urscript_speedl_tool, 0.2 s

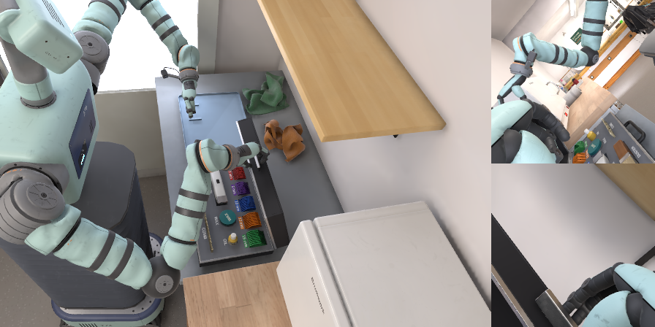R 120 782 605, 37 90 20, 79 -43 43, 20, tips 13 23 105, 18 55 106, 3 55 105. L -81 870 841, 11 88 -46, -21 47 86, 30, tips 13 -10 91, 13 -68 92, 5 -37 62. Base. Camera 1061, 9 79 60, 99 -12 0

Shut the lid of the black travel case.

speedl(in_tool([0.046, -0.151, -0.020, -0.46, 0.23, -0.40]), a=5) # right
rq_move(193) # right
set_thumb([0.000, 0.000, 0.000]) # right
set_index([0.000, 0.000, 0.000]) # right
set_middle([0.000, 0.000, 0.000]) # right
speedl(in_tool([0.000, 0.000, 0.000, 0.00, 0.00, 0.00]), a=5) # left
rq_move(160) # left
set_thumb([0.000, 0.000, 0.000]) # left
set_index([0.000, 0.000, 0.000]) # left
set_middle([0.000, 0.000, 0.000]) # left
set_base([0.000, 0.000, 0.00])
